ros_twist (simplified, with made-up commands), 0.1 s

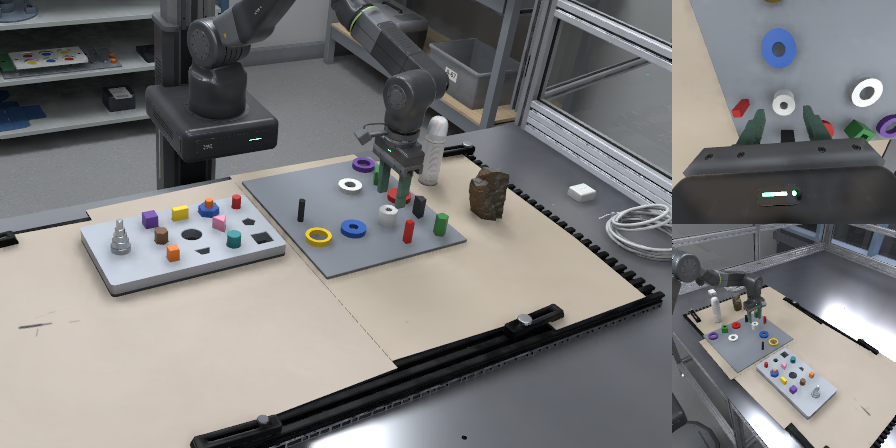R 693 114 912, 0 0 -100, -100 -1 0, 54. Base. Camera 1816 -758 1732, -70 47 -54, 49 86 10

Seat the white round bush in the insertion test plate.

twist: {linear: {x: -0.001, y: -0.003, z: -0.083}, angular: {x: -0.04, y: -0.01, z: -0.04}}
gripper: {position: 0.054}
cmd_vel: {linear: {x: 0.000, y: 0.000}, angular: {z: 0.00}}
